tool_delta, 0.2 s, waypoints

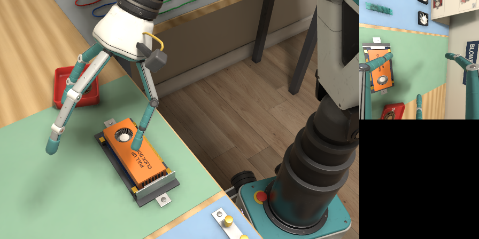R -147 458 361, -43 83 -37, -89 -45 4, 154, tips 0 -84 200, 72 42 200, -72 42 200. Camera 630, 0 77 64, 100 0 0

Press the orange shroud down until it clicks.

R501502499499501500521t500487500i511507500m488507500
